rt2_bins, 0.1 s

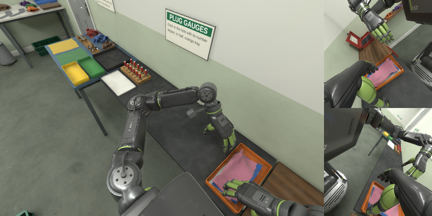R 288 -45 207, 0 0 -100, 0 100 0, 90, tips 15 -5 125, 21 99 126, 4 99 125, -13 100 122, -27 97 106. L 421 152 208, 0 -1 -100, 1 100 -1, 90, tips 15 6 124, 21 -99 125, 4 -99 125, -13 -99 121, -28 -99 105. Base. Camera 47 41 794, 41 51 -75, 77 -64 -1

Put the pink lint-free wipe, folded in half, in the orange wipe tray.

0 127 127 129 128 128 128 17 128 128 128 128 128 128 128 128 128 128 128 128 128 128 128 127 129 128 128 128 128 17 128 128 128 128 128 128 128 128 128 128 128 128 128 128 128 128 128 128
